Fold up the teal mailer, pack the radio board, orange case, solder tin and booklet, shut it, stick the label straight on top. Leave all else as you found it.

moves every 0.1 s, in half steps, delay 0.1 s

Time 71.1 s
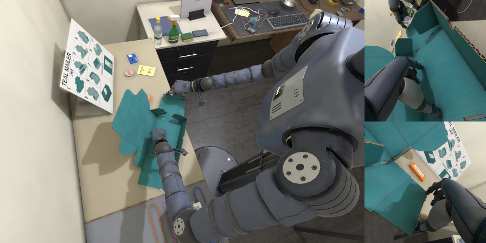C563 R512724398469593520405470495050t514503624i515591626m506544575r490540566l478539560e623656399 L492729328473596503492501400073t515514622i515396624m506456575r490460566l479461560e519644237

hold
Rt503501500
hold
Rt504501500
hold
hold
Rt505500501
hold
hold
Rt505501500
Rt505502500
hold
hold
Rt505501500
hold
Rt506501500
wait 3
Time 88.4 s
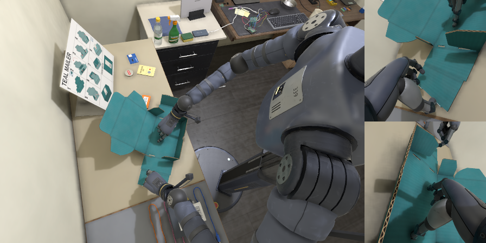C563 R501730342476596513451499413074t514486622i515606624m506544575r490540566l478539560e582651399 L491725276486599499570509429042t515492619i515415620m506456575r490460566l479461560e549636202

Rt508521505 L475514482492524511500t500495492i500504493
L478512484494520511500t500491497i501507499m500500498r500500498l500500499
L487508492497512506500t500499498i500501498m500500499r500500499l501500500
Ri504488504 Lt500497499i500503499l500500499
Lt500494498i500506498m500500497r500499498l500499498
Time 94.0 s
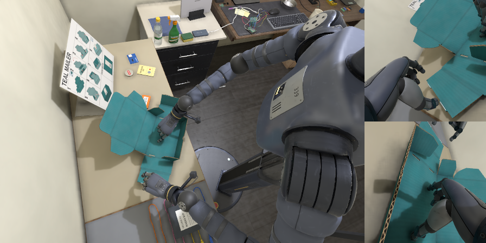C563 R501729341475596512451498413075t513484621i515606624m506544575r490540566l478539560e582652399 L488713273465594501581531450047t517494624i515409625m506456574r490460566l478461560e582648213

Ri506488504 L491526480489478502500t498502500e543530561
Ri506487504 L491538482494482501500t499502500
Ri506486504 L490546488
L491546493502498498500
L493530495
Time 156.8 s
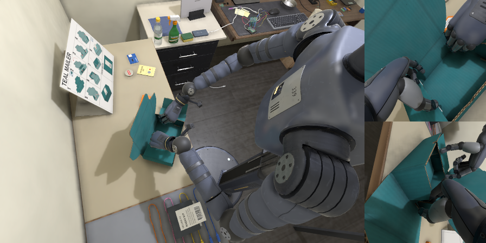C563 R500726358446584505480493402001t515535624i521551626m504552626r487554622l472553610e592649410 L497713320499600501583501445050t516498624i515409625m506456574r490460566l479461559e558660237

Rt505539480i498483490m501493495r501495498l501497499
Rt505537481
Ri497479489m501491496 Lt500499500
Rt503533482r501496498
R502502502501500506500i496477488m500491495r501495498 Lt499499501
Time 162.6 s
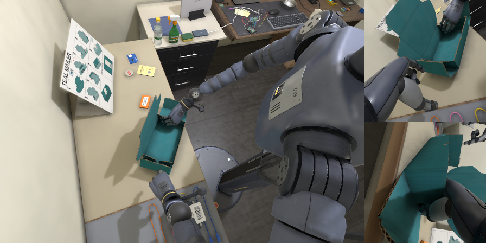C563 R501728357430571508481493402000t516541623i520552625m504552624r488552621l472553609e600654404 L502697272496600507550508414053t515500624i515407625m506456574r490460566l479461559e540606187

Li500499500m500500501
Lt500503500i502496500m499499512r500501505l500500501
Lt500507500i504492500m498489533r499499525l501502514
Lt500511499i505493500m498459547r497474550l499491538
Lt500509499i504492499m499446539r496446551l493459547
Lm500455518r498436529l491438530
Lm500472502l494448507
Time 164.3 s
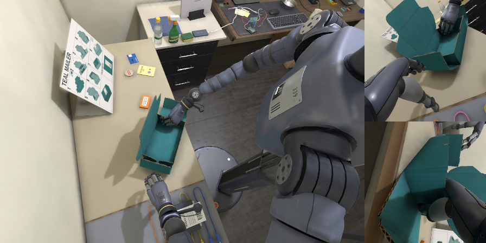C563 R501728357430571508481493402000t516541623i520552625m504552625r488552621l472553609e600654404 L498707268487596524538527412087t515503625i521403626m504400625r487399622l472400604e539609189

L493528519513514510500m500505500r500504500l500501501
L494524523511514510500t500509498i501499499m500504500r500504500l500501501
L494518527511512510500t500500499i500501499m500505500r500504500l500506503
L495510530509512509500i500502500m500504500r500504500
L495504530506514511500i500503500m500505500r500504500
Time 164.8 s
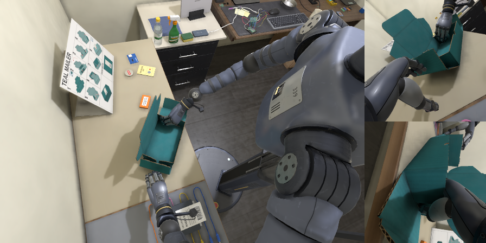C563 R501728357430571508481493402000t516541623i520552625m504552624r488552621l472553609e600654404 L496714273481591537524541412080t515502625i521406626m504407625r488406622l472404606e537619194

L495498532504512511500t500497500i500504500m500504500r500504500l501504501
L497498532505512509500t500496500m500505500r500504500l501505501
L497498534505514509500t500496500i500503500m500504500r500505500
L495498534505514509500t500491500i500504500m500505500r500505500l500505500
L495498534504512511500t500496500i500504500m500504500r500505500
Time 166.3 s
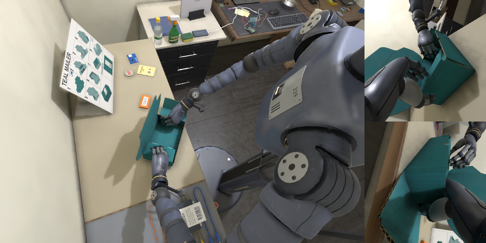C563 R501728357430571508481493402000t516541623i520552625m504552625r488552621l472553609e600654404 L492716304456579542467529410042t515481624i521425625m504425625r488423622l473421609e527632210

L491542507462492508500t500497500m500503500r500508500l500508500
L493544505469490501500t500499500i500503500m500503500r500508500l500508500
L494534501480490497500t500497500i500505500m500504500
L495516495t500495499i500506499r500504500l500503500
L497506493t500495499i500506499m500503500r500503500l500502500
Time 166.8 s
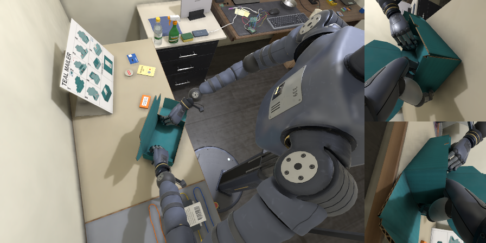C563 R501728357430571508481493402000t516541623i520552625m504552625r488552621l472553609e600654404 L490725305451585517472503404029t515474623i521429625m504430625r488433622l473431609e519631216

L495502491t500494499i500506499m500504499r500503500l500503500
L495500493t501494499i500507499m500504499
L495498493t501494499i500508499m500504499r500502500l500503500
L495498491t501494499i500509498m500505499r500503499
Lt500493499i500510498m500506499l500502500
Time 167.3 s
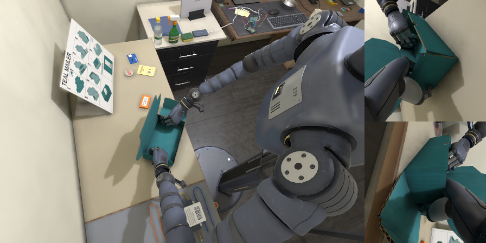C563 R501728357430571508481493402000t516541623i520552625m504552625r488552621l472553609e600654404 L490725303451586516473503404019t516466622i521431625m504433625r488436622l472435609e519631216

L495500493t500493498i499512497m500507498r500504499l500502500
Lt501492498i499513497m500508498l500502500
Lt501491497i499513497m500509498r500504499l500503500
Lt501490497i500513497r500505498
Lt502488496i500514496m500509497l500502500
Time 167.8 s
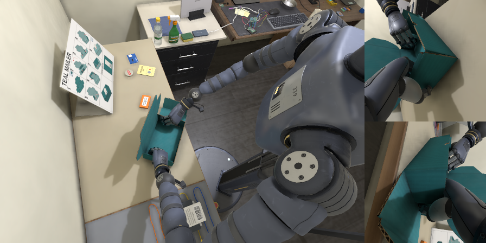C563 R501728357430571508481493402000t516541623i520552625m504552625r488552621l472553609e600654404 L490725303451586516473503404014t515464622i521434626m504435626r487437622l472439609e519630215

Lt502486495i500515496m500510497
Lt502485494r501504499l500501500
Lt502484494i499515495m500510496
Lt502484494i499515495
L496500497t502486495l501501500
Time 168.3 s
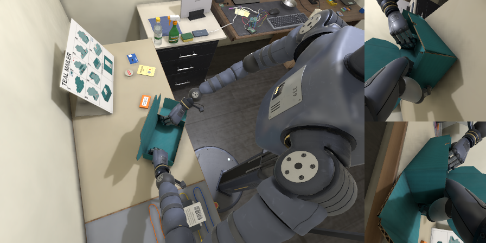C563 R501728357430571508481493402000t516541623i520552625m504552625r488552621l472553609e600654404 L490725303451586516472503404011t515462622i522435626m504437626r488438622l472440609e519630215

L496500499t501493497i499507498m500505498r500502499l500501500
L496500501t500500499i500499500m500500501r499500500l499500500
L496500501503500507500t500501500i500498500m500498500r500498500l500498500
L494502501509502518500l500498500
L492502499512504524500
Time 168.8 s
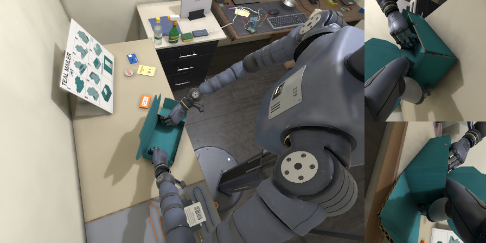C563 R501728357430571508481493402000t516541623i520552625m504552625r488552621l472553609e600654404 L490725303449585517472503404016t515465622i521433626m504435627r487437622l472440609e521631215

L492502497512504526500
L492506497509502522500
L494512497504500511500i500503500m500502500
L494514499
L494518497i500504500
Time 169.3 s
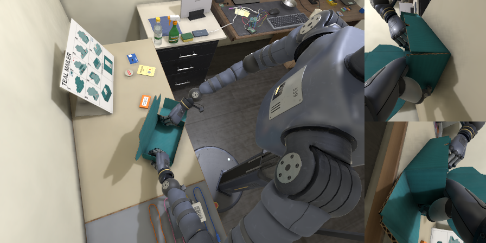C563 R501728357430571508481493402000t516541623i520552625m504552625r488552621l472553609e600654404 L488726303435572526469506405016t515464622i522432626m504434626r488436622l472438609e539643213

L494518497i500503499m501502499
Li500503499
hold
hold
L489502504496502499500t501499499m500501500
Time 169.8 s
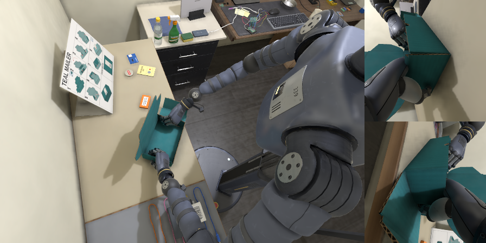C563 R501728357430571508481493402000t516541623i520552625m504552625r488552621l472553609e600654404 L488726303436573525470506405015t515465622i522434626m504435626r488436622l472438609e538642214

L487494504493500495500t501503501i499505499m500502499r500504500l500501500
L488492502495500495500t501494499i499509497m500504498r500505500
L492496499497500495500t501486496i499513496m500506497
Lt502483494i499513496m500506498r500504499
L496500497m500506498r500505498
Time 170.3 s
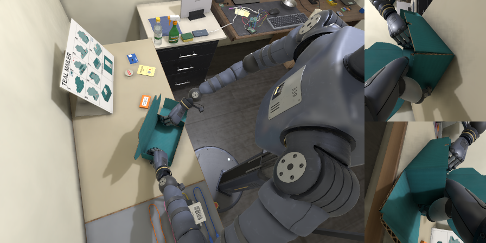C563 R501728357430571508481493402000t516541623i520553626m504553625r488552621l472553609e600654404 L487725303440577522469503405012t516463622i521436625m504437625r488439622l472439609e530638214

hold
Li500512496m500506498
Lt502486495l500501500
hold
L498500500502498500500
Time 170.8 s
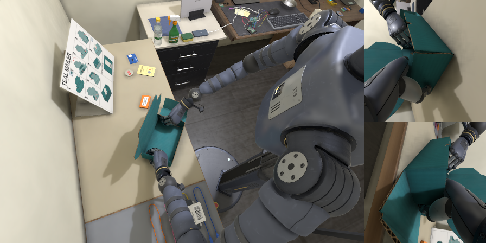C563 R501728357430571508481493402000t516541623i520553626m504553625r488552621l472553609e600654404 L487725303440577522469503405009t515462622i522437625m504438625r487439622l472440609e530638213

L498498502503498507500
L500496500504500513500
L502494500505500517500
L500496500505500517500
L498502498504500511500
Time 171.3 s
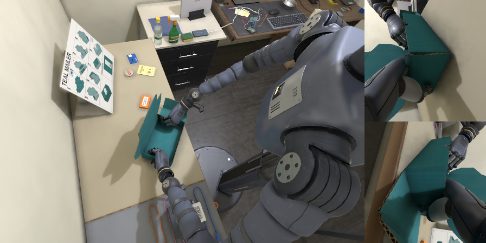C563 R501728357430571508481493402000t516541623i520553626m504553625r488552621l472552609e600654404 L487724303432569524469503405009t517462623i522438625m504439625r487440622l472440609e541643213

L498506498t499484494i499511497l501501500
L498510500501500504500
L498510502
L498514502
L498518502
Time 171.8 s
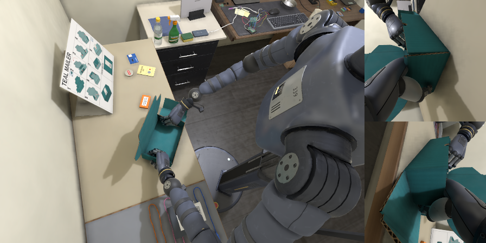C563 R501728357430571508481493402000t516541623i520553626m504553625r487552621l472553609e600654404 L487725303431568524470503405008t517462623i522439625m504439624r487441621l473441609e543644214

L498520500t500483494i499510497m500505499r501502499l500501500
L496522499
hold
Lr500501500l500502499
L496520501i499508497
hold
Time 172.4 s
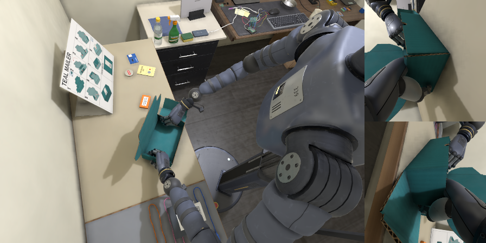C563 R501728357430571508481493402000t516541623i520553626m504553625r487552621l472553609e600654404 L488726303432570523471503404004t516461623i521442624m504442624r488441621l472441609e542644214

Ll500501500
hold
Lt502486495i500507498
Lt501490496i500505498m500502499
Lt501492497i500503498m500501499r500501500
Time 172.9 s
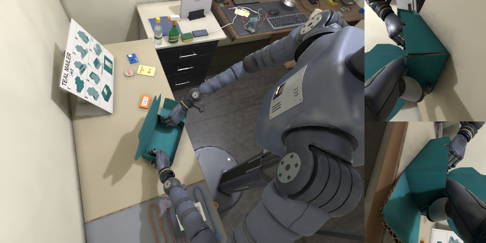C563 R501728357430571508481493402000t516541623i520553626m504553625r487552621l472553609e600654404 L488726303432570522471503404005t515462623i521442625m504442624r488441621l472441609e541644214

Lt501494498i500502499m500501500
Lt501495499
L496520501t501496499i500501500m501500500
L496522501t501496499
L496524501t501496499
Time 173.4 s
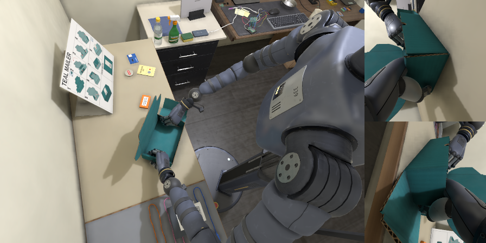C563 R501728357430571508481493402000t516541623i520553626m504553625r487552621l472553609e600654404 L488726303432570523471503404007t515463623i521442624m504441624r488441621l472442609e542644214

Lt501496499
L496522499t501496499m499500500
hold
hold
R500508502t502518493i500489496m500495498r500498499l501499500e494494509 Lt501497499
R498502502t500499500i500499500m500499500r500499500l500499500e491490517
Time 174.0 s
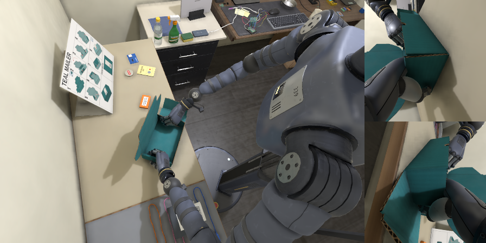C563 R501728357430571508481493402000t516541623i520553626m504553625r487553621l472553609e599653405 L488727303432570523471503404007t514464623i521442624m504441624r488442621l472442609e541644214

R498498502t500499500i500501500m500501500r500502500l500502500e496492512 Lt501496499
R498492500r501500500l500500499e498494510
R503478496t500501499i500501499m500501499r500501500l500502500e505490519
R511464492l500501500e519490521
R515456492t500492500i500510500m500509500r500507499l501513500
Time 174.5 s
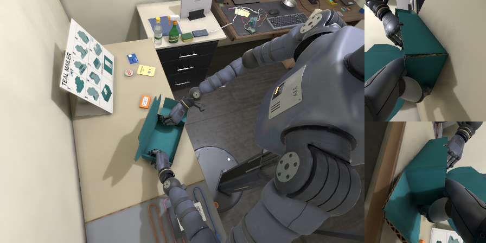C563 R502725357431572509481494402001t516538624i520554626m504554625r488554622l471555609e599651408 L488727303433570523471503404007t514463623i521442624m504441624r488442621l472442609e541644214

R519450495t500494500i500507500m500506500r500506499l500508500
R520438501498500498500t500486500i501513500m500513501r500516499l502512499 L497518504
R523430510497500495500t500496500i501504500m500504500r500506500l501504499
R525444532488500484500t500491500i501510500m500510500r500510500l501509500
R528466555478500470500m500506500e502448565
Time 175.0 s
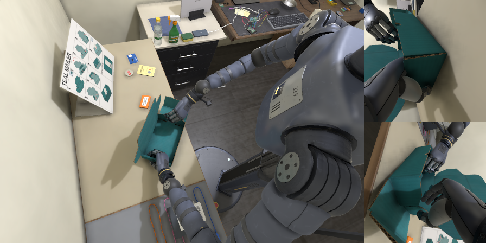C563 R508709357432573507481492402024t515526624i520566625m504566625r487567621l473568609e610650412 L487727303432570523470503405007t514463623i521441624m504441624r488442621l472442609e542645214

R527484569471498463500e497450558
R525496571471498463500t500499500i500501500e498464540
R522504564473500465500
R518512553477500468500i500501500r500498500l500498500
R509526532485500479500t500504500i500498500m500499500
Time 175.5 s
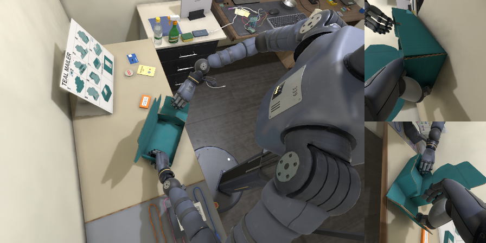C563 R518705374458590488477476406034t515523624i521572625m504572625r487572621l473574610e611639425 L487727303432570523471503404007t514463623i521442624m504441624r488442621l472442609e542645214

R500540510493500491500t500510498i500495499m500497499r500497500l500497500
R498548500t501516497i500491499m500496499
R497544495t501514497i500492498m500495499r500495500l499495500
R496526497t501512497i500493498m500495499r500495500l499495500
Rt501509497i500493498m500495499r500494500l500494500
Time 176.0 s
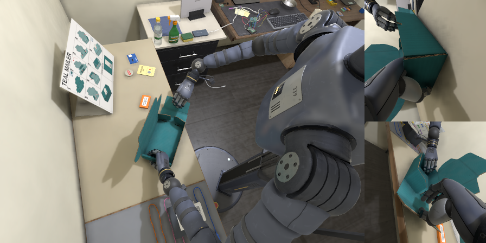C563 R520715378467592481475471408014t516537621i521564624m504568624r487569621l473571610e608643421 L488727303432570523471503404007t514464623i521442624m504441624r488442621l472442609e542645214

R496502499t501507498m500495499l500496500
Rt500505499i500496500m500496500r500497500l500496500
Ri500497500m500497500r500497500l500497500
Rt500504499i500496500m500497500r500497500l500497500
Rt500504499i500495499m500497500r500496500l500497500
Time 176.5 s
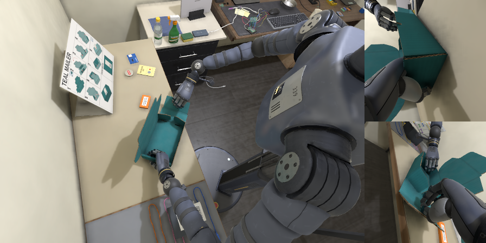C563 R520716378467592481474472408000t517546619i521558623m504560623r487561621l472563610e608643420 L488727303432570523471503404007t514464623i521442624m504441624r488442621l472442609e542645214

Rt500498501i500499500m500499500l500497500
Rt499490504i500503501m500501501r500497500l500497500
Rr500498500l500497500
Rt499495502i500500501m500500501
Rt501507498i500495499m500497500
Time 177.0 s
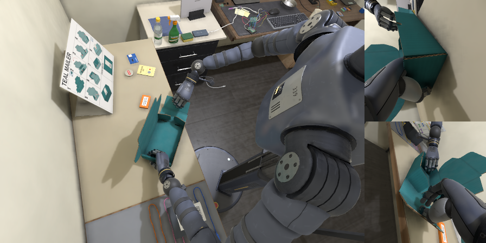C563 R520716378467592481474472408005t516539622i521559624m504560624r487557621l472558610e608643420 L488727303432570523471503404007t514464623i521442624m504441624r488442621l472442609e542645214

Rt502515494i499491497m500495499r500499500
Ri499492497r500498500l500499500
Rt501510496m500497499
Rt500501500i500497499m500500501l500499500
Rt500493503i501501501m500503501r500499500l500499500
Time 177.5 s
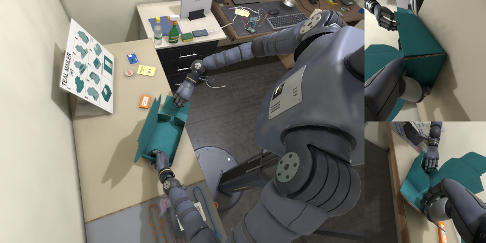C563 R520716378467592481474472408000t516547620i520556624m504555623r487555621l473557610e608643420 L487727303432570523471503404007t514464623i521442624m504441624r488442621l472442609e542645214

Rt500492503i501502501r500499500l500498500
Rt500494503i500500501m500501501r500499500
Rt501504499i500496499m500498500
Rt502514494i499492497m500496498
Rt502517493i499490497m500494498r500498500l500499500
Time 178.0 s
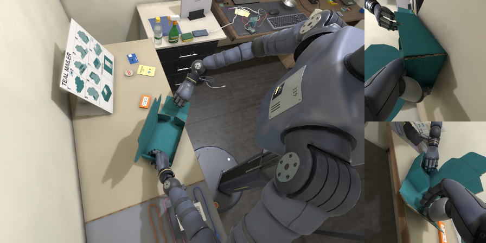C563 R520716378467592481474472408000t516543622i521555624m504556625r487554621l473555610e608643420 L488727303432570523471503404007t514464623i521442624m504441624r488442621l472442609e542645214

Rt501510496i499494498m500497499
Rt500499501i500498500m500501501
Rt500494502i501500500m500502501r500499500l500499500
hold
hold
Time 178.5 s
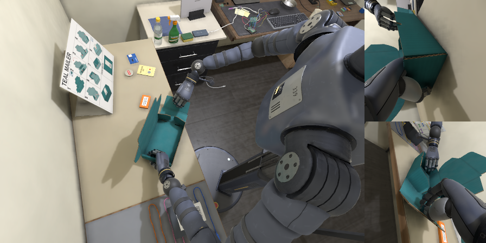C563 R520716378467592481474472408000t515543622i521555625m504555624r487552621l473554610e608643420 L488727303432570523471503404007t514464623i521442624m504441624r488442621l472442609e542645214

Rt501505498i500496499m500498500
Rt502514495i499492497m500496499
Rt502516493i499491496m501496498
Rt502511496i499493497m500498499
Rt501500500i500498499m500501500
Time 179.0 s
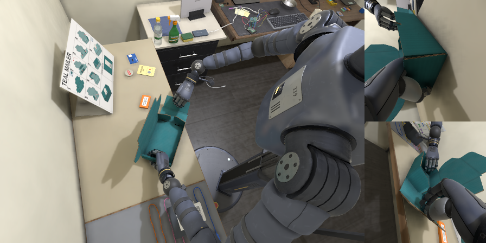C563 R520716378467592481474472408000t515547621i521554624m504553624r487551621l473554610e608643420 L487727303432570523471503404007t514464623i521442624m504441624r488442621l472442609e542645214

Rt500494502i500501501m500502501
R496500497
R493492491502502498500
R492482485505502497500t501505498i500496498m500499499
R491476482507502497500t502514494i499491496m500496498
R491474480509502497500t502516493i499491496m500496498
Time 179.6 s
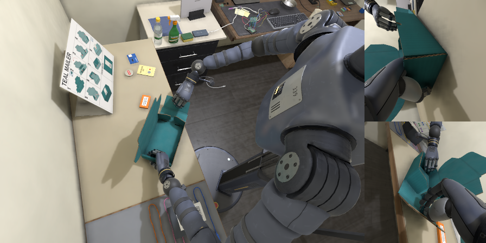C563 R519713376468593484473474407000t515544622i521554625m504554624r487551621l473554610e608642422 L487727303432570523471503404007t514463623i521442624m504441624r488442621l472442609e542645214

R490474474515504494500t500495502i500500501m500500501
R487472470520506491500t500495503i500499502m500498502e472474522
R486470463522506491500i500498501
R485470457524506492500t500500501i500497499
R483474453522506491500t501503499i500495498m500499499
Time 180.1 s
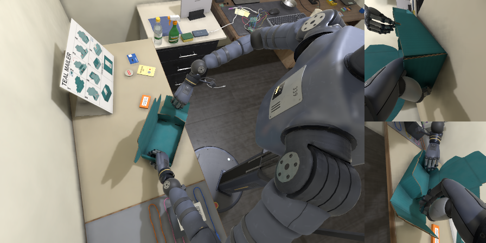C563 R517706369472596499469490406000t514541624i521554626m504552626r487551621l473553610e602637426 L487727303433570523471503404007t514463623i521442624m504441624r488442621l472442609e542645214

R483478455520506491500t502512496i499491497m500497498
R481484452517506493500t503519492i499488496m500495497
R481488452517506493500t502511496i499492497m500497499
R483494453517506493500t501501499i500497499m501500500
R483498457515504494500t501500500i499498499m501500500
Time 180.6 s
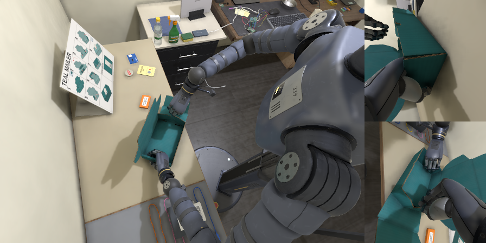C563 R514700357480596518463510407000t514544623i522551626m504550625r487551621l473553610e592641419 L487727303433570523471503404007t514463623i521442624m504441624r488442621l472442609e542645214

R488500474509502497500i500498499
R493500491
hold
R498502502
R500504514
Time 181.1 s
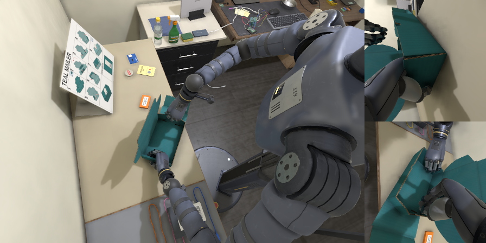C563 R512699351482595526462517409000t515542624i522551625m505550625r487551621l473553610e586644414 L487727303433570523471503405007t514463623i521441624m504441624r488442621l472442609e542645214

R504506525498500500500
R505506531496498501500
R505508531494498501500
R505510529494498501500
R504510527493498503500
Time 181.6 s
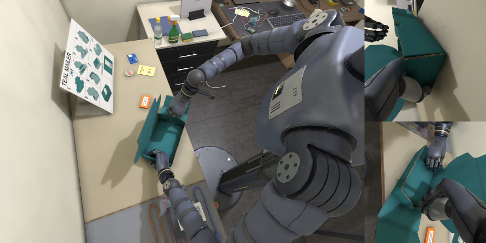C563 R514701357481596523463514408000t515542624i522552625m505550625r487551621l473553610e591642418 L487727303433570523471503405007t514463623i521441624m504441624r488442621l472442609e542645214

R504510525493498503500
R504512523494498501500
R500508512t500498499i500502500m499504500r500504501l499503500
R497504504498500500500t500490500i501510501m499512501r500509501l499508500
Rt500485501i501515501m499516501r500514500l499514500
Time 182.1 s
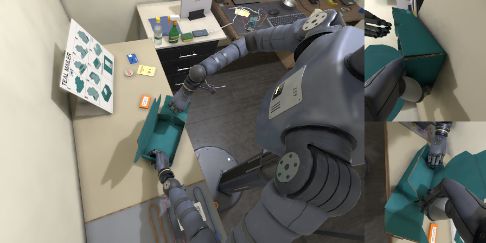C563 R516703364479596517464509407000t515542624i522552625m504551625r487552621l473554610e596639422 L487727303433570523471503404007t514463623i521441624m504441624r488442621l472442609e542645214

Ri499513500m500513500r500509499l500510500
Rr500508500l500507500
Rl501504499
hold
Rl500502500
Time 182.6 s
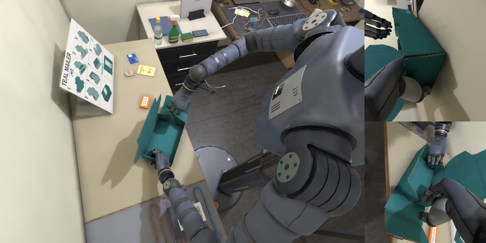C563 R516703364479596517464508407025t515527624i521567626m504567625r487567622l472568609e596639423 L487727303433570523471503404007t514463623i521441624m504441624r488442621l472442609e542645214

hold
R496498499t500497500i500503500m500502500r500503500l500503500
R496486501
R497474504t500497500i500503500m500503500r500503500l500503500
R497470504498500500500t500496500i500503500m500504500r500504500l500504500
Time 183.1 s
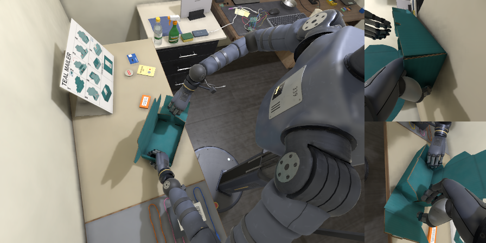C563 R516701364479596517464508407029t515525625i521569626m504569625r487569622l473572609e596639423 L487727303433570523471503404007t514463623i521441624m504441624r488442621l472442609e542645214

R499472504498502500500i500503500
R503476509496508499500t500495500i500505500m500504500r500505500l500504500
R506482515492516499500t501497500i500503500r500503500
R515492523488526496500t501495500i500505500m500505500r500505500l500505500
R522498528485534494500t500497500i500502500m500503500r500502500l500503500
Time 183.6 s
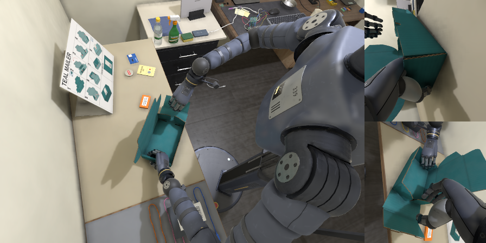C563 R518694366481597514456504411040t515519625i521575626m504574625r487576622l473577609e601636427 L487727303433570523471503404007t514463623i521441624m504441624r488442621l472442609e542645214

R523502532483538493500t500495500i500505500m500505500r500505500l500505500
R523504532483540493500t500497500i500503500m500503500r500503500l500502500
R525504532483540495500t500494500i500506500m500505500r500505500l500504500
R525504532485540496500t500497500i500503500m500503500r500503500
R524506530485538494500t500494500i500505500m500505500r500505500l500505500
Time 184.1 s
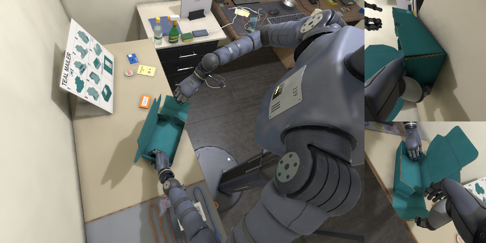C563 R525694374489599504428494430051t515514625i521580626m504580625r487581622l473582609e614634429 L487727303433570523471503404007t514463623i521441624m504441624r488442621l472442609e542645214

R520508525487532494500t500497500m500503500
R512512516490520496500t500494500i500506500m500506500r500506500l500505500
R503516509496510497500
R497512504
R496506499500502500500l500501500
